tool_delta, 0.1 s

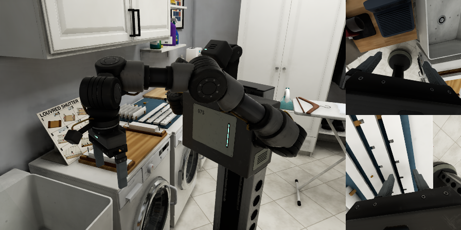R 13 614 1729, 0 100 0, 93 0 -38, 50. L -159 357 515, 0 100 0, -66 0 75, 110. Base. Camera 692, 0 37 93, 100 0 0

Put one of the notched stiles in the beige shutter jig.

R500502520500500500496 L500500500 B500500500
